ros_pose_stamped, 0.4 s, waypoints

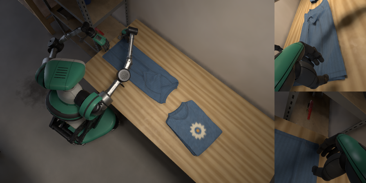R 717 -39 900, -4 -6 -100, 42 90 -7, 32, tips 15 23 124, 21 70 125, 4 71 126, -12 71 122, -28 73 109. L 536 65 899, 0 -9 -100, -14 99 -9, 32, tips 15 -23 125, 21 -70 125, 4 -70 126, -13 -70 122, -28 -73 109. Base. Camera 73 -591 2077, 26 17 -95, 56 -83 0
right_pose: {position: {x: 0.7174, y: -0.0395, z: 0.8996}, orientation: {x: -0.217, y: -0.976, z: 0.035, w: 0.010}}
right_gripper: {position: 0.0323}
right_thumb: {thumb_x: 0.0149, thumb_y: 0.0233, thumb_z: 0.1245}
right_index: {index_x: 0.0210, index_y: 0.0703, index_z: 0.1255}
right_middle: {middle_x: 0.0040, middle_y: 0.0708, middle_z: 0.1255}
right_ring: {ring_x: -0.0124, ring_y: 0.0706, ring_z: 0.1215}
right_little: {little_x: -0.0275, little_y: 0.0733, little_z: 0.1092}
left_pose: {position: {x: 0.5361, y: 0.0651, z: 0.8989}, orientation: {x: 0.071, y: -0.997, z: 0.044, w: 0.004}}
left_gripper: {position: 0.0321}
left_thumb: {thumb_x: 0.0152, thumb_y: -0.0233, thumb_z: 0.1248}
left_index: {index_x: 0.0212, index_y: -0.0702, index_z: 0.1254}
left_middle: {middle_x: 0.0039, middle_y: -0.0705, middle_z: 0.1256}
left_ring: {ring_x: -0.0128, ring_y: -0.0705, ring_z: 0.1217}
left_little: {little_x: -0.0278, little_y: -0.0726, little_z: 0.1094}
base: {forward: 0.0000, left: 0.0000, turn_left: 0.000}

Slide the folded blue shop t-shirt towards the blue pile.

right_pose: {position: {x: 0.7173, y: -0.0392, z: 0.8991}, orientation: {x: -0.218, y: -0.975, z: 0.035, w: 0.009}}
right_gripper: {position: 0.0324}
right_thumb: {thumb_x: 0.0153, thumb_y: 0.0230, thumb_z: 0.1248}
right_index: {index_x: 0.0210, index_y: 0.0705, index_z: 0.1255}
right_middle: {middle_x: 0.0040, middle_y: 0.0708, middle_z: 0.1256}
right_ring: {ring_x: -0.0124, ring_y: 0.0706, ring_z: 0.1216}
right_little: {little_x: -0.0274, little_y: 0.0740, little_z: 0.1092}
left_pose: {position: {x: 0.5315, y: 0.0454, z: 0.8988}, orientation: {x: 0.075, y: -0.996, z: 0.045, w: 0.003}}
left_gripper: {position: 0.0323}
left_thumb: {thumb_x: 0.0153, thumb_y: -0.0231, thumb_z: 0.1248}
left_index: {index_x: 0.0212, index_y: -0.0693, index_z: 0.1253}
left_middle: {middle_x: 0.0040, middle_y: -0.0696, middle_z: 0.1255}
left_ring: {ring_x: -0.0127, ring_y: -0.0696, ring_z: 0.1216}
left_little: {little_x: -0.0278, little_y: -0.0720, little_z: 0.1094}
base: {forward: 0.0052, left: 0.0120, turn_left: 0.012}
